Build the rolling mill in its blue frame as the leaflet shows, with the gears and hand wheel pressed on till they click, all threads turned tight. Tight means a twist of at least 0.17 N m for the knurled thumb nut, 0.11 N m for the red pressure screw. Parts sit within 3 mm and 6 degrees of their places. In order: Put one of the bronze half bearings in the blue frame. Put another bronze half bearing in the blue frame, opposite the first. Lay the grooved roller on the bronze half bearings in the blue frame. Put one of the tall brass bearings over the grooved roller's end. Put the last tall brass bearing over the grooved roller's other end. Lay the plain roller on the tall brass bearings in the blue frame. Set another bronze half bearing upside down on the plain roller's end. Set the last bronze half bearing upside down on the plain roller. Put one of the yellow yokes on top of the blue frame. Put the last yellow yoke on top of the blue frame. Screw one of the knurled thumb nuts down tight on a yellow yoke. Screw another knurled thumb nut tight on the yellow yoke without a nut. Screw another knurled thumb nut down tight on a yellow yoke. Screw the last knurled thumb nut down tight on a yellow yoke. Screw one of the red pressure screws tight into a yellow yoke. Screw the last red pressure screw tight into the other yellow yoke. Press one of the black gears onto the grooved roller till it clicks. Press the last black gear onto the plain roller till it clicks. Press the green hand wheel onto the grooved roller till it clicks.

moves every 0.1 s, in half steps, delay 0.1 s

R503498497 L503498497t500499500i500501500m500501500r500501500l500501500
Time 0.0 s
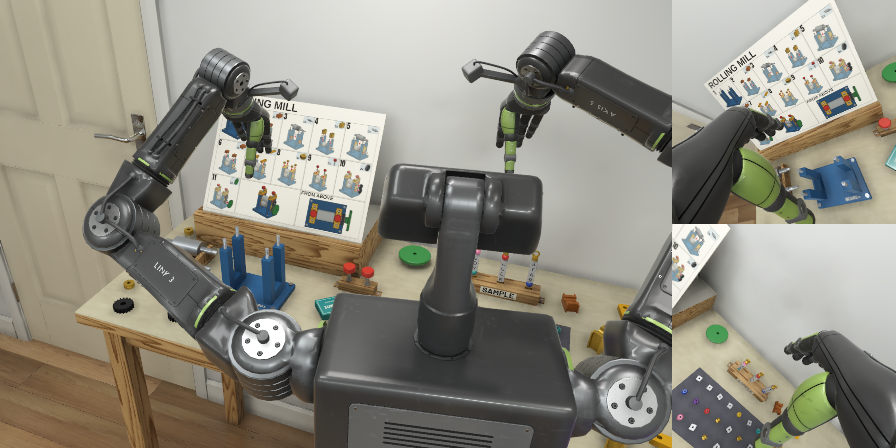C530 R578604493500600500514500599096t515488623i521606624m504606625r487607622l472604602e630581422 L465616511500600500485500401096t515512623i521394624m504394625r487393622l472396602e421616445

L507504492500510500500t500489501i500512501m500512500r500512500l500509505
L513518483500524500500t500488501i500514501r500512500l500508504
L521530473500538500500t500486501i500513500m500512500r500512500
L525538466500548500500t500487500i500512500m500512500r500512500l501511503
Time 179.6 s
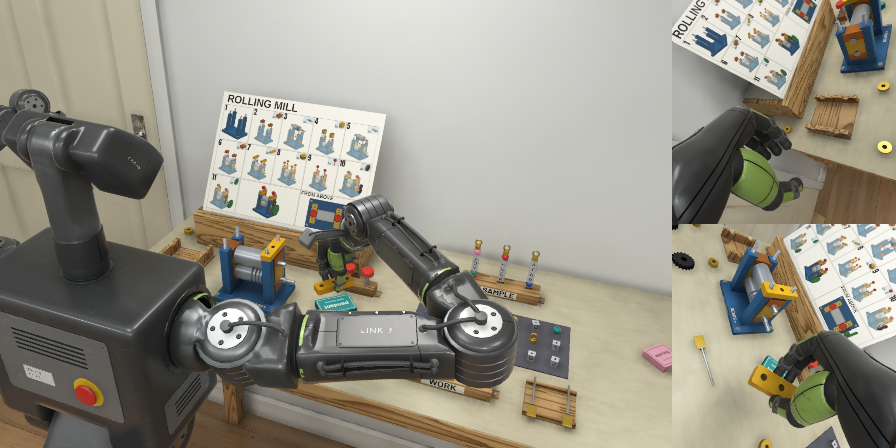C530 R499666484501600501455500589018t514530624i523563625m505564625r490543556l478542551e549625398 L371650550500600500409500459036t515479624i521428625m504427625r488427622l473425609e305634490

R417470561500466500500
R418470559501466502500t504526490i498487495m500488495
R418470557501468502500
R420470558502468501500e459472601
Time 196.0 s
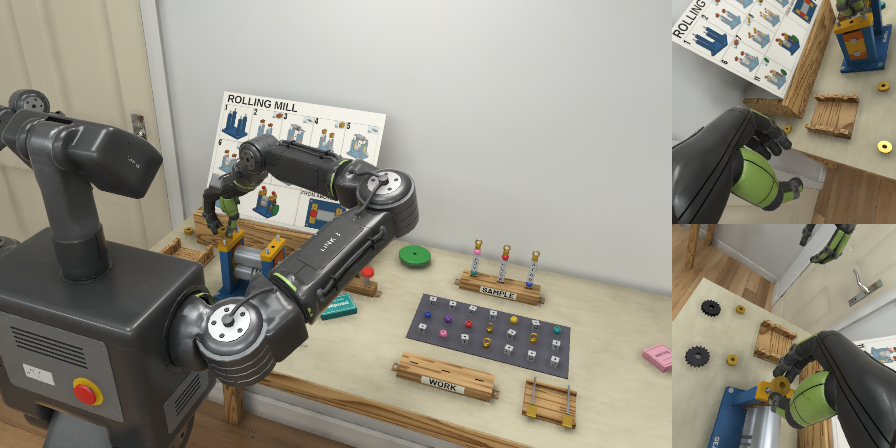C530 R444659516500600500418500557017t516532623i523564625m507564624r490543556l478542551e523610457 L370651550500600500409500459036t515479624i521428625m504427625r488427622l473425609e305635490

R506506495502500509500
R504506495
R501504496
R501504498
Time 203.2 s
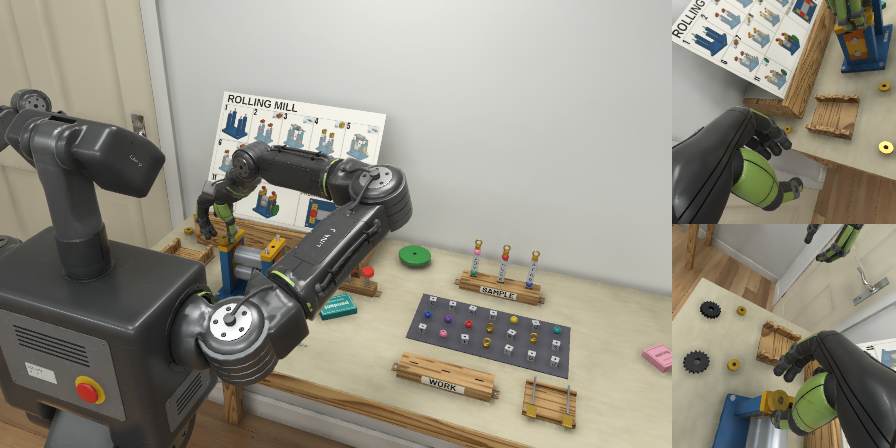C530 R440664516500600499418500558034t509518625i524567625m506567625r490540566l479539560e520609459 L371651551500600500409500459036t515479624i521428625m504427625r488427622l473425609e305635490

R526500504t506507499
Rt501502500
Rt498499500
hold
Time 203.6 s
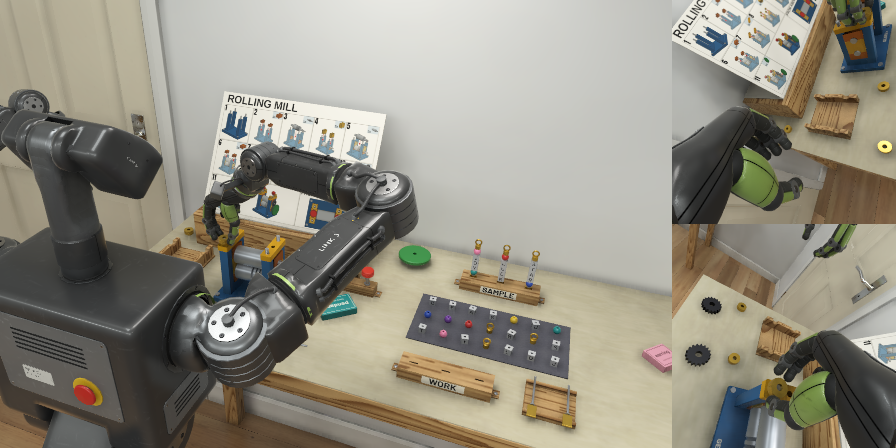C530 R443664517499600499418500558026t517527624i524568625m506568626r490540566l479539560e523611457 L370651551500600500409500459036t515479624i521428625m504427625r488427622l473425609e305635490

R503496482
R504496457e515486477
R519498470
R545502518
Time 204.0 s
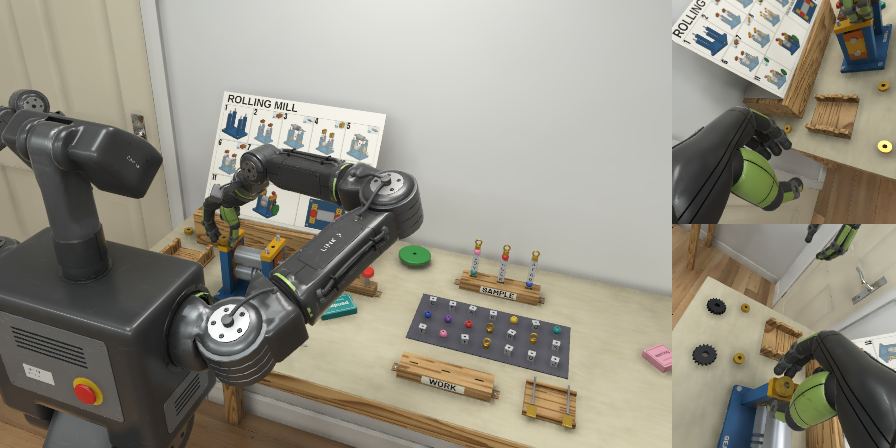C530 R444663513499600499418500558031t515526624i524568625m506574627r490540566l479539560e525610455 L370651551500600500409500459036t515479624i521428625m504427625r488427622l473425609e305635490

R536504555m500490497
R496504563m499487496
R454502528i498490499m500496499e452488542
R431498471i500497499m500501500
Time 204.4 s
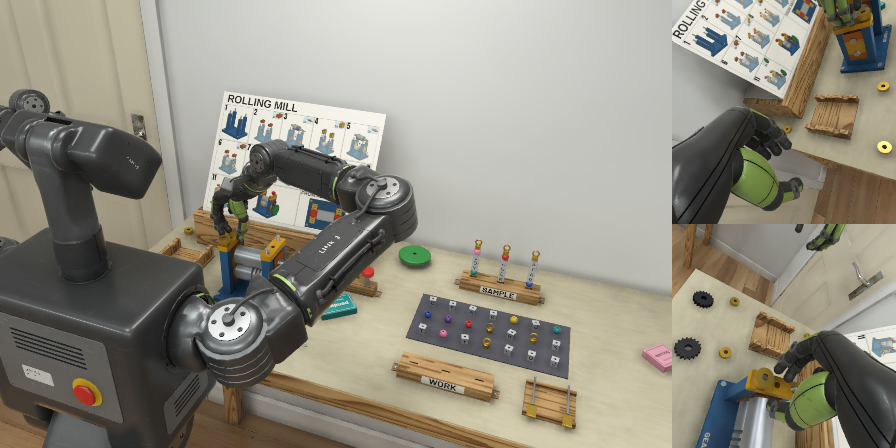C530 R445664522499600499418500558027t515526624i524569626m506566624r490540566l479539560e523613458 L371651550500600500409500459036t515479624i521428625m504427625r488427622l473425609e305635491

R461494434i500499500
R510496424i500501500m500502501
R551496463t512510500
R570500525500502500500t503503500e526520483
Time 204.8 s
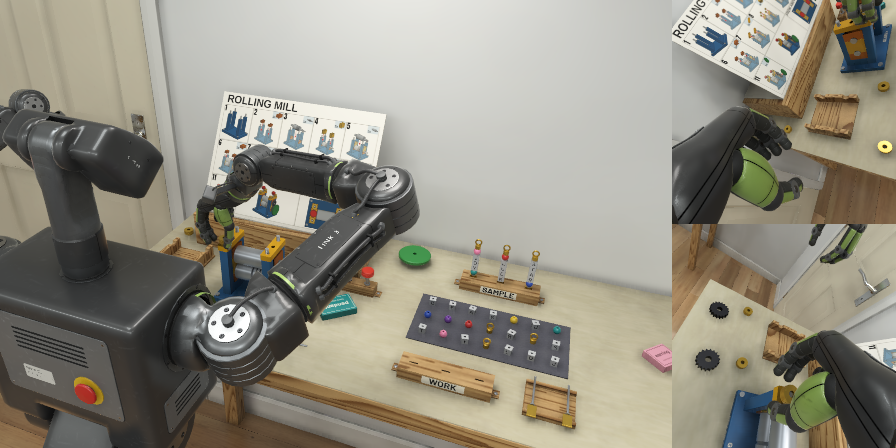C530 R442664511500600499418500558029t514524625i524567625m506569626r490540566l479539560e523609456 L370650550500600500409500459036t515479624i521428625m504427625r488427622l473425609e305635490

R545502566t500501500e493518517
R498504570m498487497e462508543
R455502530i498491499e454494541
R434498470i500498500m500499500e470474516
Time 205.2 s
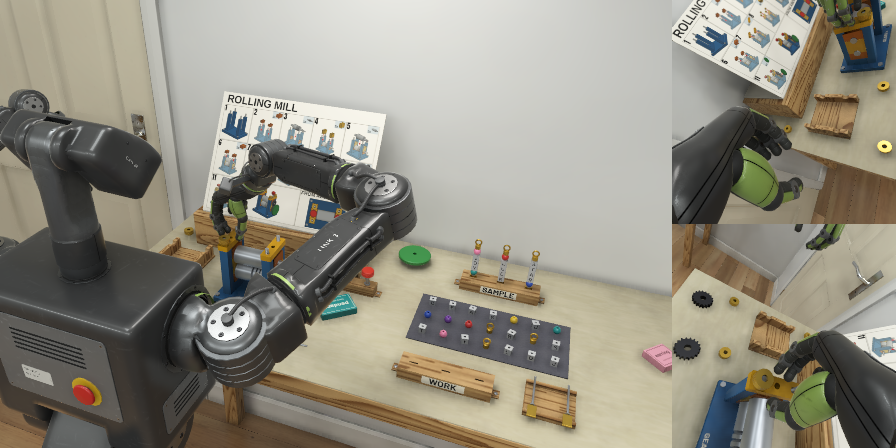C530 R445664523499600498419500558027t515526624i524568625m506567625r490540566l479539560e523612458 L371651551500600500409500459036t515479624i521428625m504427625r488427622l473425609e305635490

R462494432m500501500e500472487
R510494424t508503500i500501500e532486462
R548496464t512509500e543508461
R569500527t503503500e527528485
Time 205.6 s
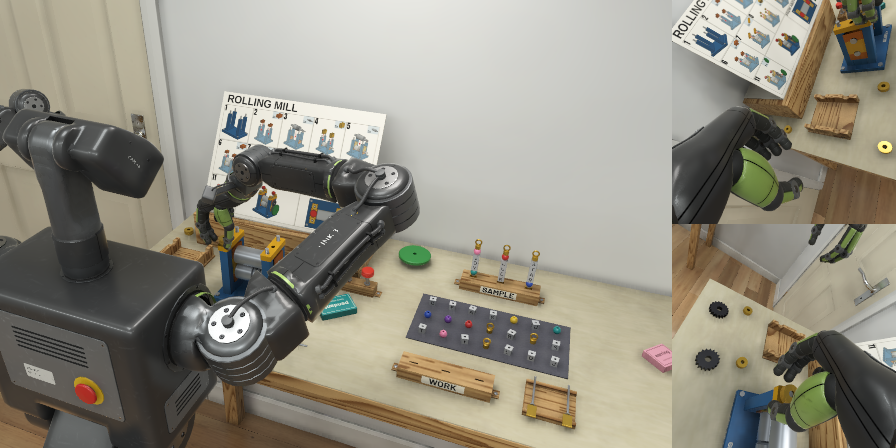C530 R442663511500600499419500558029t514525625i524568626m506569626r490540566l479539560e523607456 L370650550500600500409500459036t515479624i521428625m504427625r488427622l473425609e305635490

R547504566t500501500e497526516
R498504570t499499500m499488497
R455502530i498491499m500496499
R434498468i499498500m500499500
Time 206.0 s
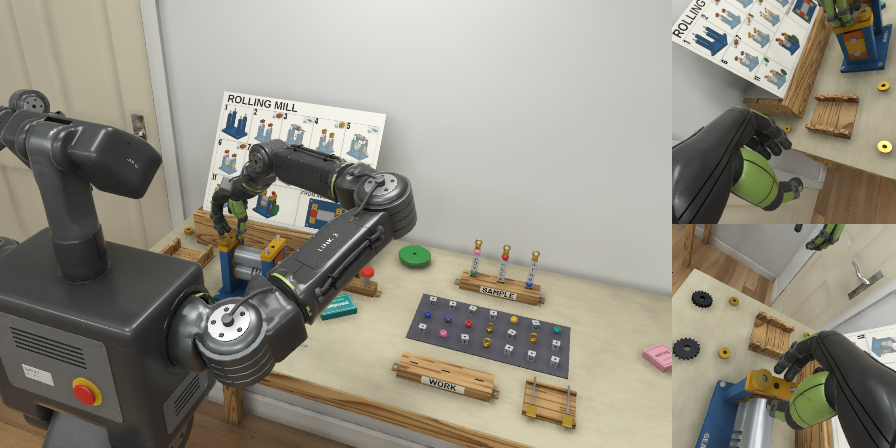C530 R445664523499600499419500558027t516526624i524569626m506567625r490540566l479539560e523612458 L371651551500600500409500459036t515479624i521428625m504427625r488427622l473425609e305635491

R460494432m500501501e500470485
R510494424t508503500i500501500e533482460
R550494465t511510500e541506460
R571500528t502503500e528526483
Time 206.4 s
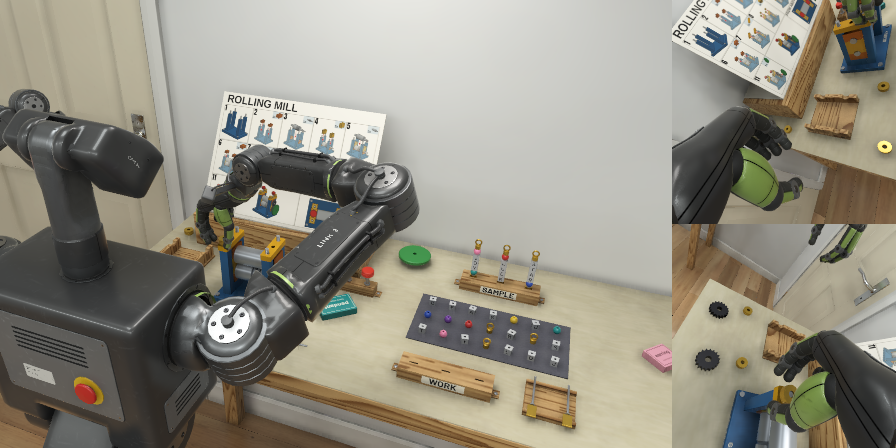C530 R442663511500600499419500558029t515524625i523568626m506569626r490540566l479539560e523607456 L370650550500600500409500459036t515479624i521428625m504427625r488427622l473425609e305635490

R545504566m499495498
R498504570m498487497
R455502530i498491499m500495499
R434498470i500498500m500499500
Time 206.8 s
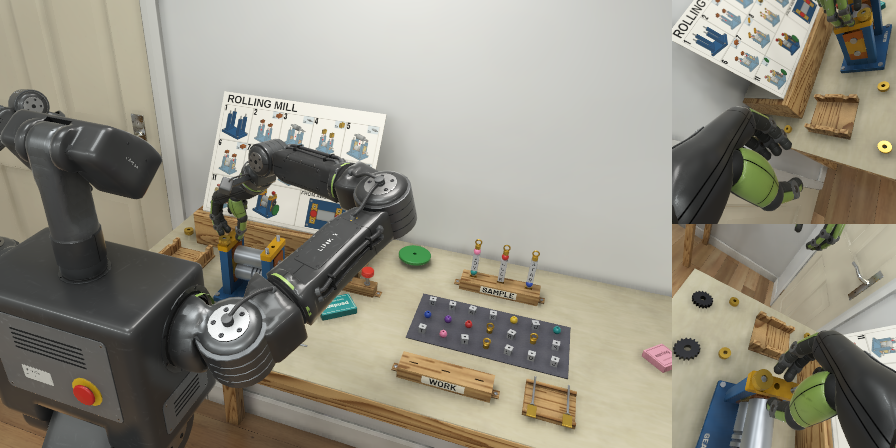C530 R445664523499600499419500558027t516526625i524569626m506567625r490540566l479539560e523611458 L371651551500600500409500459036t515479624i521428625m504427625r488427622l473425609e305635490

R462494432m500501500e500468485
R512496424e533482460
R548496458t516507500e541506460
R570498525t504503500e528528483
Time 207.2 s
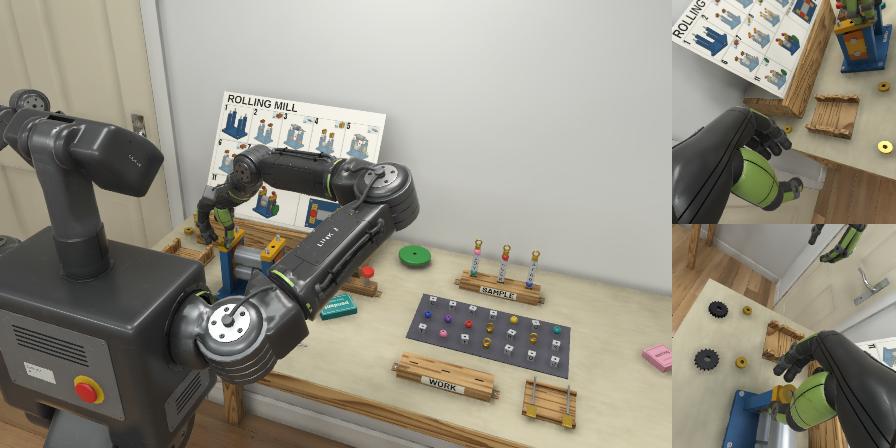C530 R442663512500600499419500558029t514525625i524567626m506569626r490540566l479539560e523607456 L370650550500600500409500459036t515479624i521428625m504427625r488427622l473425609e305635490

R545502566e497528518
R498504570t498499500m498487497e464512544
R457502533i497492498e454492541
R435498472i499498499m500499500e468474517
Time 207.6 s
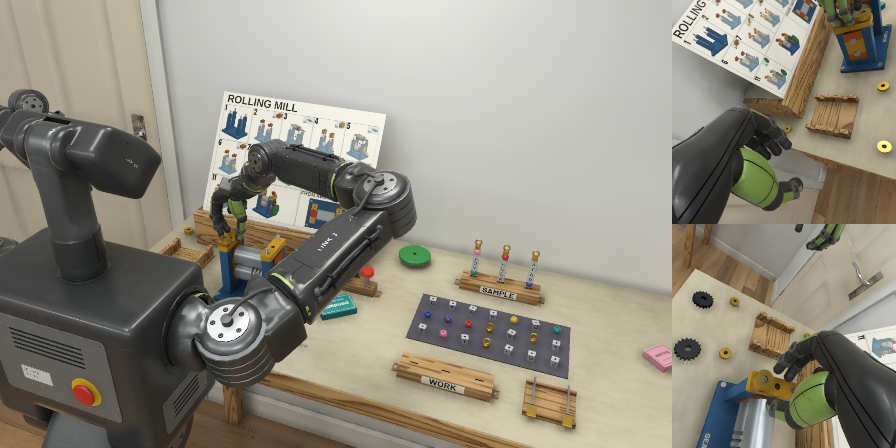C530 R445664522499600499418500558027t515526625i524569626m506567625r490540566l479539560e523611458 L371651551500600500409500459036t515479624i521428625m504427625r488427622l473425609e305635490

R462494432e500472485
R512494424t508503500m500501500e535486460
R548496458t516508500m500501500e543508461
R570500525t505503500e527528485
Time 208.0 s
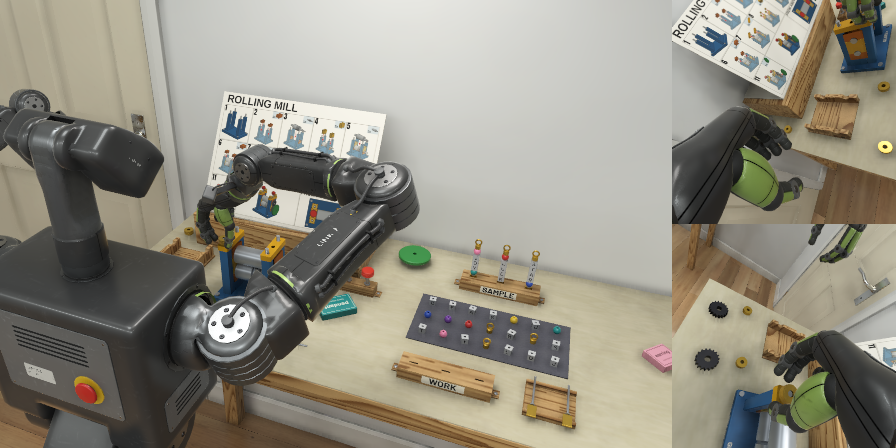C530 R442663512500600499419500558029t514524624i524567625m506569626r490540566l479539560e523607456 L370650550500600500409500459036t515479624i521428625m504427625r488427622l473425609e305635490

R545504566t500501500e497528518
R497504572m499487497e464514544
R459504534i497492499e454492541
R436498470m500499500e468472516
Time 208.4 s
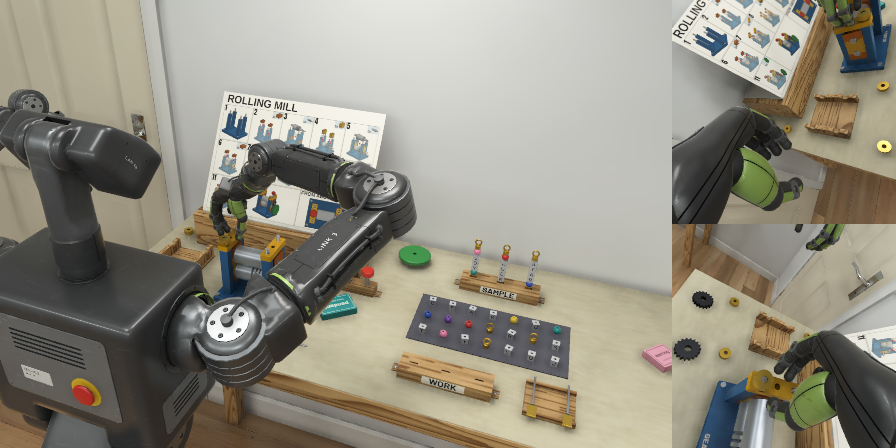C530 R445664523499600499418500558027t515526624i524568625m506567625r490540566l479539560e523611458 L371651551500600500409500459036t515479624i521428625m504427625r488427622l473425609e305635490

R462494447i500499500e493474494
R508494465i501501500e517500484
R531496488t515507501m500501500e521510485
R525500501t509507499i500501500
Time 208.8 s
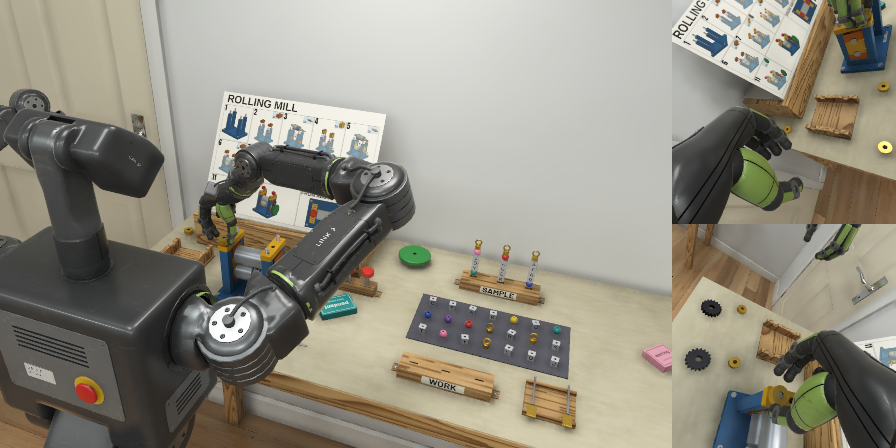C530 R442663517500600499419500558029t513523624i524567625m506567625r490540566l479539560e521608458 L370650550500600500409500459036t515479624i521428625m504427625r488427622l473425609e305635490

Rt502502500
Rt498500500
hold
R504498495t498504500i500496500m500495500
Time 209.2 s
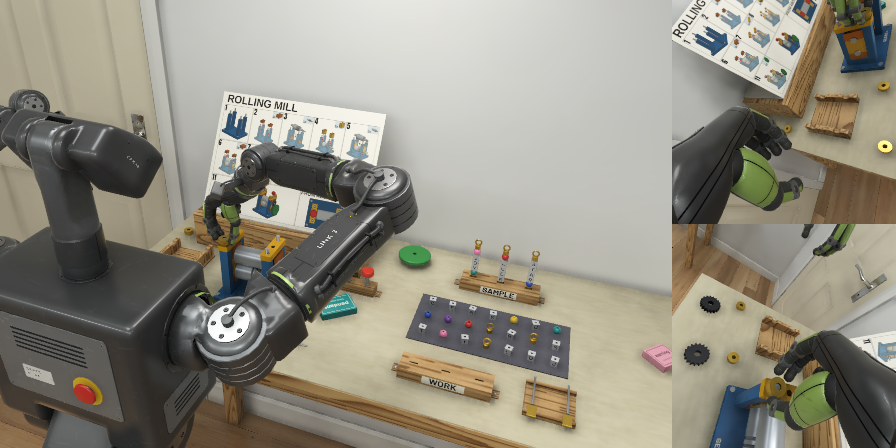C530 R444664517500600499419500558026t516527624i524568625m506568625r490540566l479539560e523609457 L370651551500600500409500459036t515479624i521428625m504427625r488427622l473425609e305635490

R504498493
R506498495502498501500t500505500i500496500m500495500
Rt500504500i500501500m500495500
R503500497t500504500m500501500
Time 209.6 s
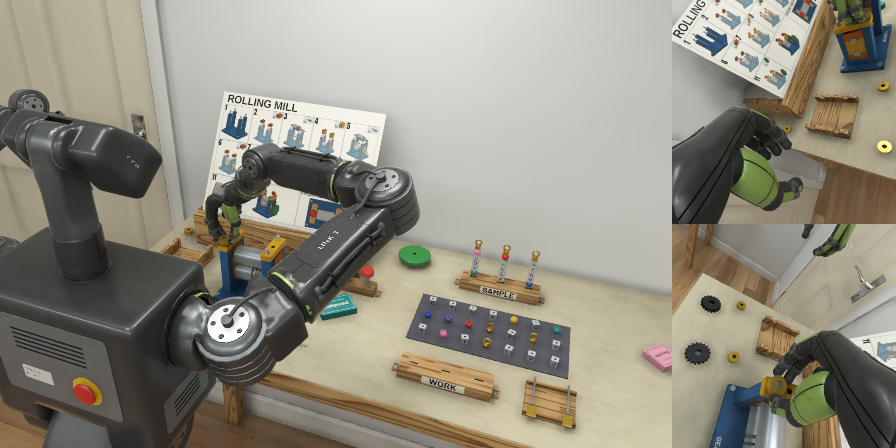C530 R444664517499600500418500558019t515531624i524566626m506564625r490540566l479539560e523609456 L370651550500600500409500459036t515479624i521428625m504427625r488427622l473425609e305635490

Rt500505499i499495499m500497499
R501498496500506500500t502516494i499489497m500492496r500500498l500500498
R499498496500518500500t502521492i498486496m499488495r500500497l501500497
R499498496500526500500
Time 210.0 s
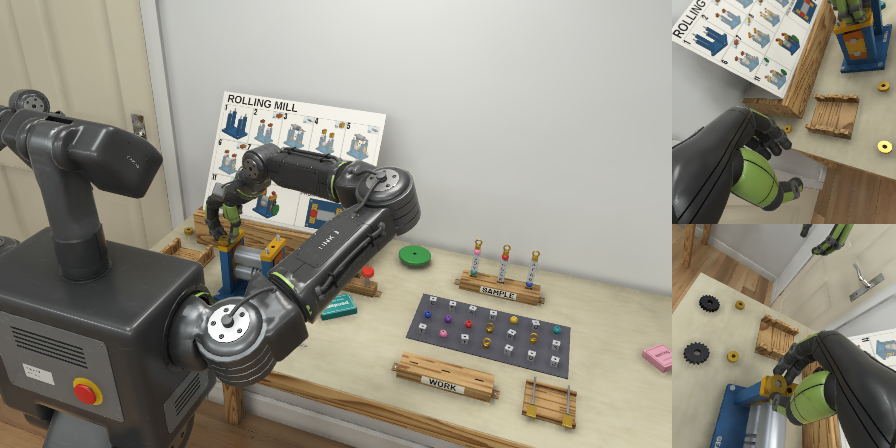C530 R444664517499600500420500560016t515533624i524566625m506562625r490540565l478539559e523609456 L370651550500600500409500459036t515479624i521428625m504427625r488427622l473425609e305635490

R499496496500528500500t503521492i498486496r500500497l501501497
R501496496500522500500t505521492r500500497
Rt507522492i498486496m500489496l500500498
Rt508524490i497486495m500489495r500500497l500500498
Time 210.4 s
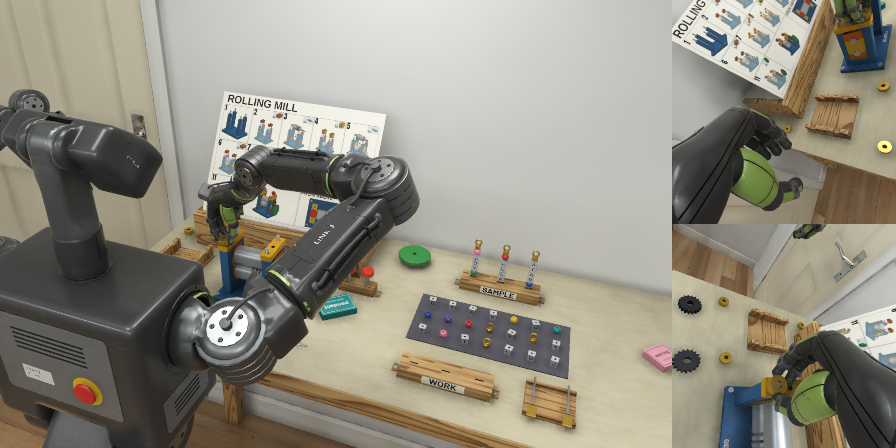C530 R444664517499600499432500573014t512534624i525564625m505561625r490540561l479540555e522603455 L370651550500600500409500459036t515479624i521428625m504427625r488427622l473425609e305635490

Rt508527488i496484494m500487494l500500498
Rt509529487i496483494m500486494r500501497l500501498
R501496496500506500500l500501498e492486498
R500496494500514500500
R498496493500520500500i497482494m499486493r500501499l500501499
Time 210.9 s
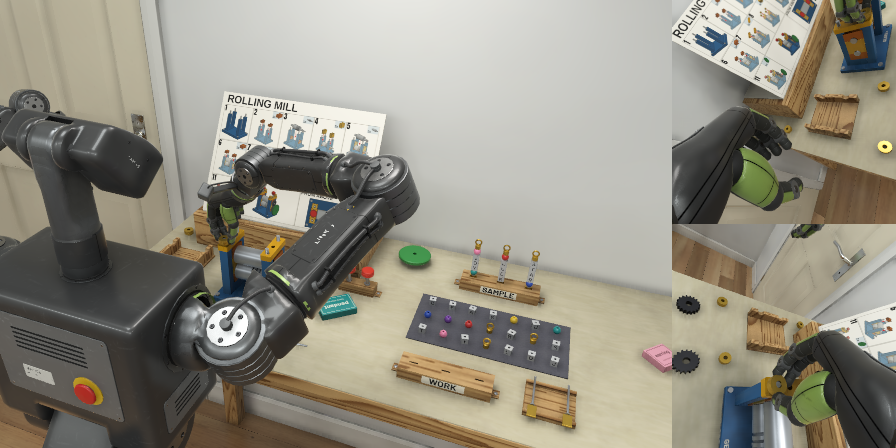C530 R444664517499600499433500574013t512534623i524564625m506561625r490541558l478541552e522602454 L370651551500600500409500459036t515479624i521428625m504427625r488427622l473425609e305635490

R498496493500522500500
R500496494500524500500t512529487r500501499l500501499
R499496496500524500500
R499496496501518498500
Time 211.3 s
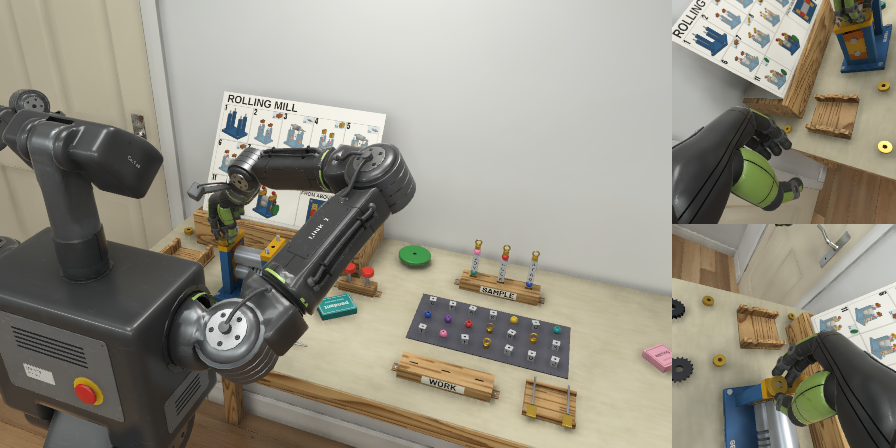C530 R444664516499600499445500583013t510535623i525564625m505561625r490542557l478542551e519597453 L370651551500600500409500459036t515479624i521428625m504427625r488427622l473425609e305635490

Rt513529487r499501499
R499496496500504500500
Rt514529487i496482493
hold
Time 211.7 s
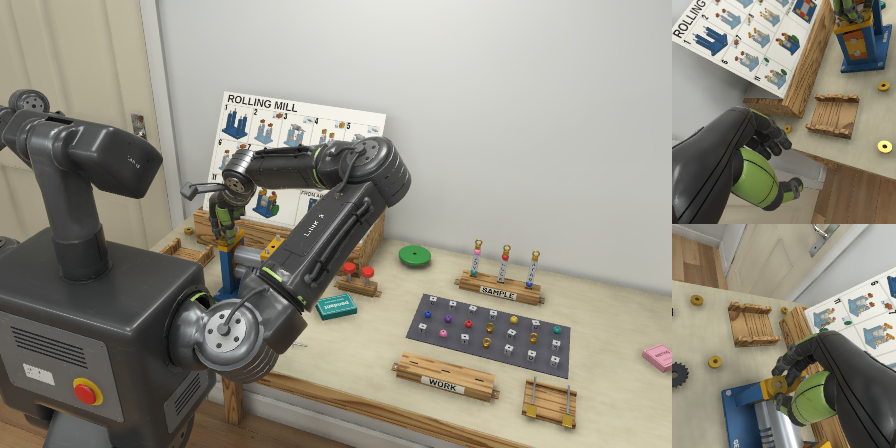C530 R444664516500600499452500588013t510535623i525564625m505561625r490542556l478542551e517595453 L370651551500600500409500459036t515479624i521428625m504427625r488427622l473425609e305635490

R499496496t515529486r500501500
R497496495500504500500
R497496495500514500500
R495496494500520500500
R493496494500522500500t516529487i495481493e477476501
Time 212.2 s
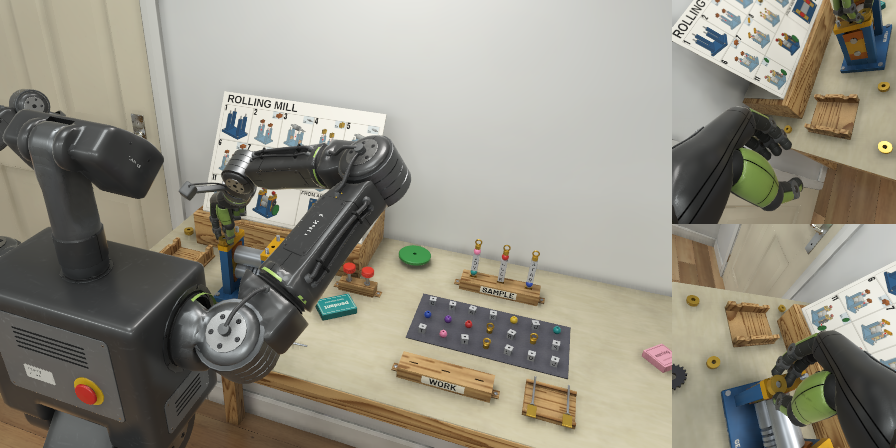C530 R445664516500600499456500590012t511535623i526564625m506560625r490543556l478542551e517594453 L370651551500600500409500459036t515479624i521428625m504427625r488427622l473425609e305635490

R493496494500522500500
R493494494500522500500
R493494494500518500500
Rt518529486i496480492
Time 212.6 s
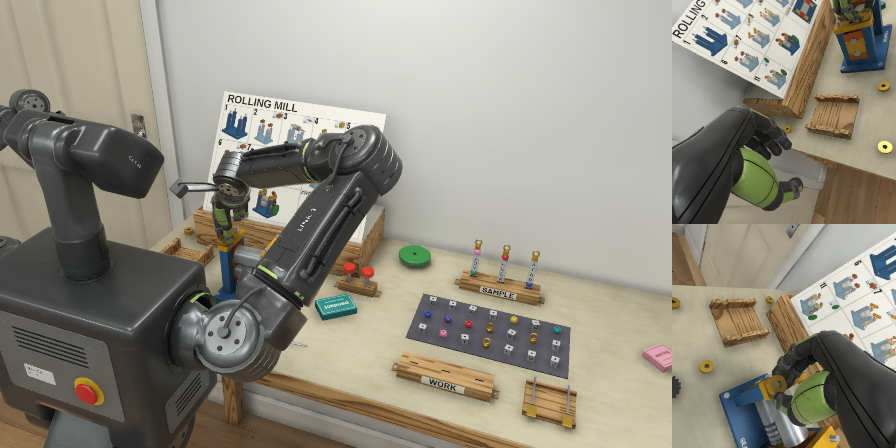C530 R444664516500600499471501596012t510535623i525564625m506560625r490543556l478542551e513590453 L370651551500600500409500459036t515479624i521428625m504427625r488427622l473425609e305635490

hold
hold
R493494494499492502500t511515495i497490497m500495498
R491494495501484502500t499500500i501500500m500503501
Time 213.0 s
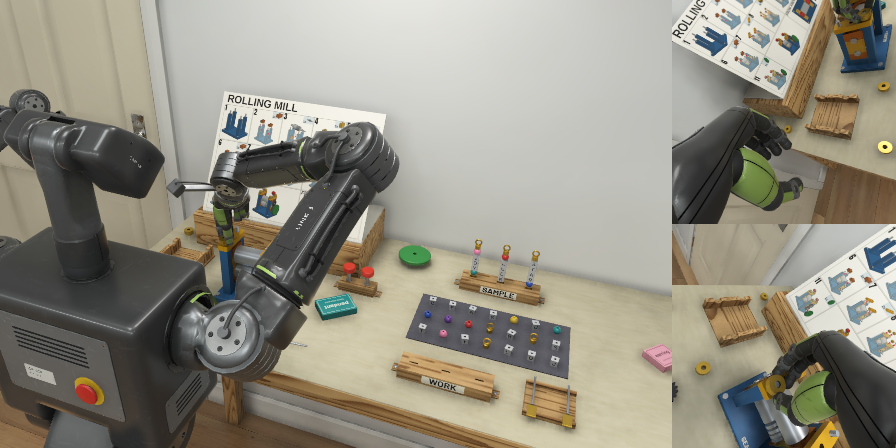C530 R445664517500600500475501597010t511535623i524564625m505557623r490543556l478542551e512589453 L371651551500600500409500459036t515479624i521428625m504427625r488427622l473425609e305635490

R491494495502482501500t498498500i501502500m500505501
R493494496500480500500t499496500i501503500m500507501
R494494498500480500500t502489500i500509500m500512501r500499502l500499501
R498496501500482500500t505488500i499506499m501511500r501496504l501498505
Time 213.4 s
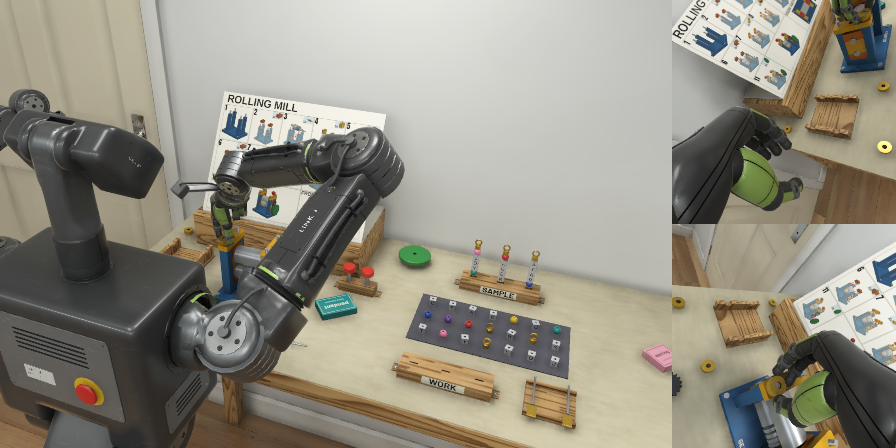C530 R444664516500600500463500593018t509532623i525567626m505563625r490543556l478542551e514592453 L370651550500600500409500459036t515479624i521428625m504427625r488427622l473425609e305635490

Rt506491500i499502499m501507500r500499505l500499503
R504498499499496502500t503497501i499499500m501502500r500499503l501498505
R503498497t501501501m500499501r500501504l501499504
hold
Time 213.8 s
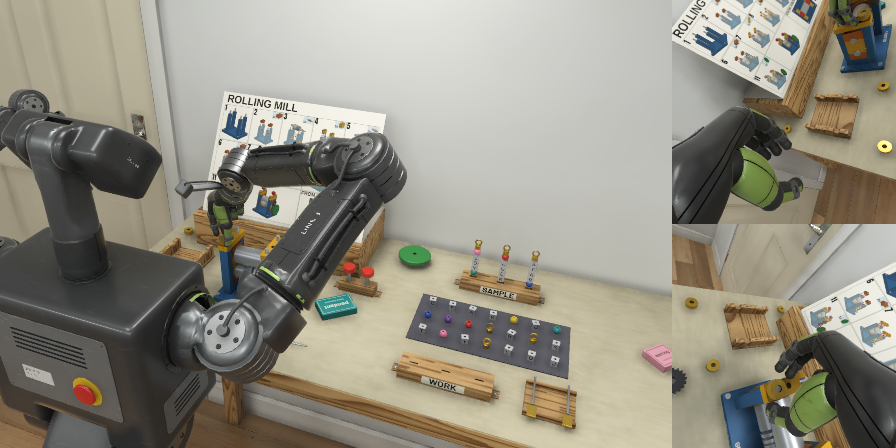C530 R443663517500600499455500589037t515520624i524572625m506573625r490541561l478540555e516594453 L370651550500600500409500459036t515479624i521428625m504427625r488427622l473425609e305635490

Rm500499500r500501503
Rr500500502l500500502
hold
R501498498500492500500r500499501
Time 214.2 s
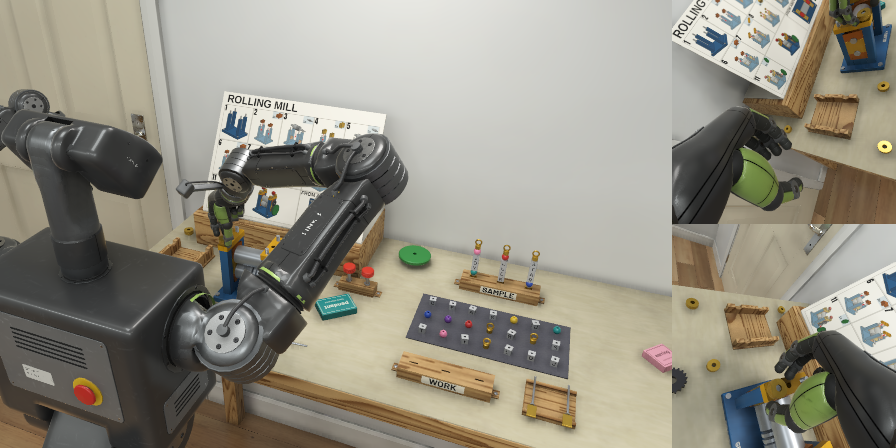C530 R443663517499600499455500589034t515522625i524571626m506571625r490541565l479539559e516594453 L370651550500600500409500459036t515479624i521428625m504427625r488427622l473425609e305635490

R501498498500482500500r500499501
R502500499500476500500e511518503
R502500499500472500500
R502500499500468500500
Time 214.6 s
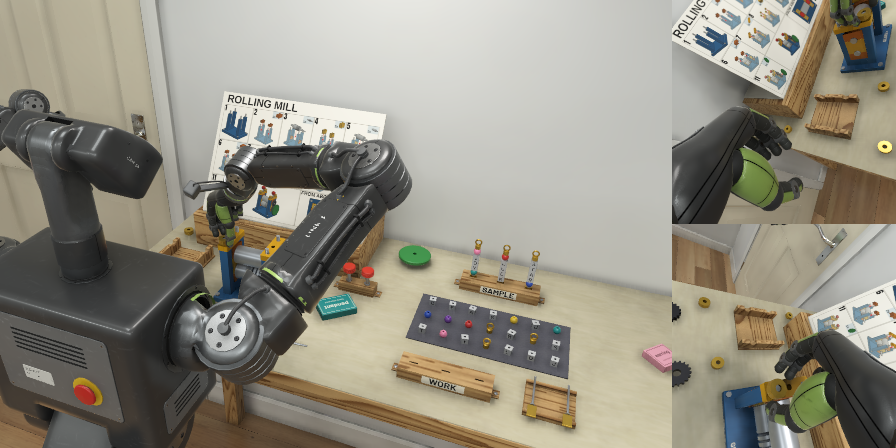C530 R443664517500600499443500582034t515522625i524571626m506571625r490540566l478539560e518597454 L370651550500600500409500459036t515479624i521428625m504427625r488427622l473425609e305635490

R502500499500468500500
R502500499500470500500
R501500496500474500500
R501500498502480501500
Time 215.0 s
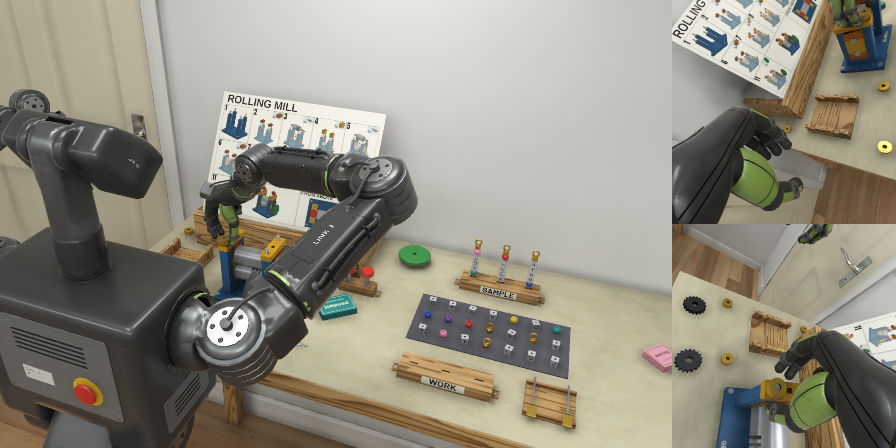C530 R444664517500600499426500567034t515522625i524571626m506571625r490540566l479539560e521604455 L370651550500600500409500459036t515479624i521428625m504427625r488427622l473425609e305635490

R501498498502484501500
R502498499500488500500
R503498497500492500500
R501498496
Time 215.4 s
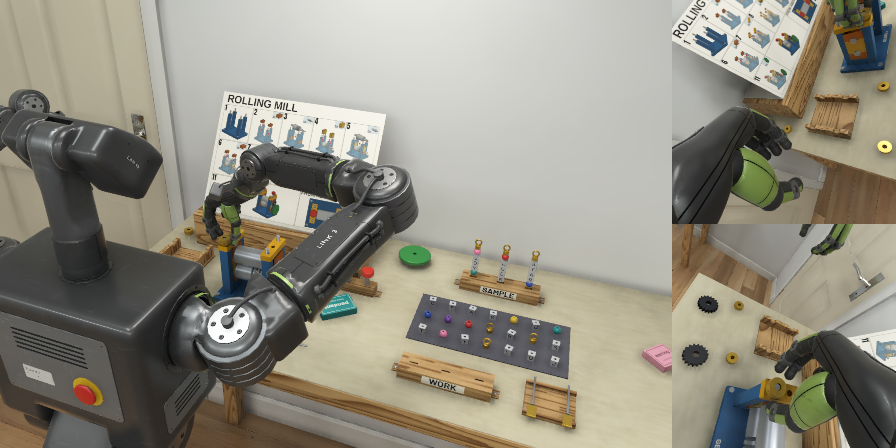C530 R444664517500600499419500559034t515522625i524571626m506571625r490540566l479539560e523608457 L370651550500600500409500459036t515479624i521428625m504427625r488427622l473425609e305635490

hold
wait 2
R504498495500498500500t500506500i500495500m500495500
R505498491
Rt500506500i500494500m500495500
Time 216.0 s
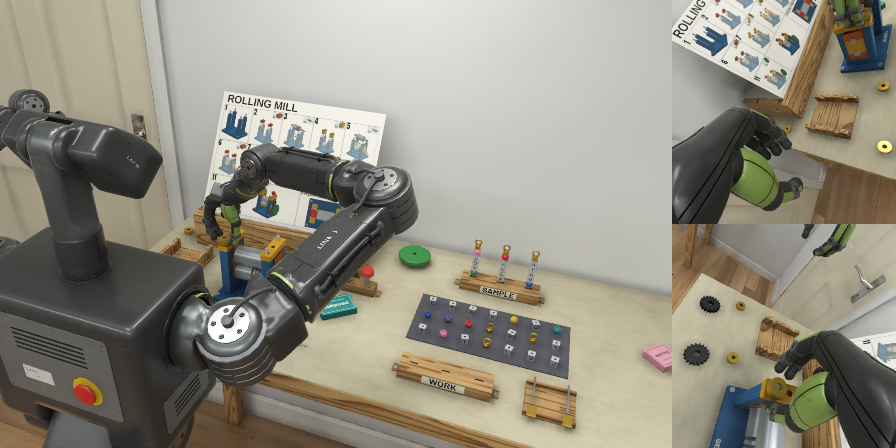C530 R444664517500600500418500558032t515523625i524570626m506570625r490540566l479539560e523609457 L370651550500600500409500459036t515479624i521428625m504427625r488427622l473425609e305635490

Rt500505500i500494500m500495500
Rt500505500i500497500m500495500
Rt500505500i500500499m500499500
Rt500501499i499497499m500499499
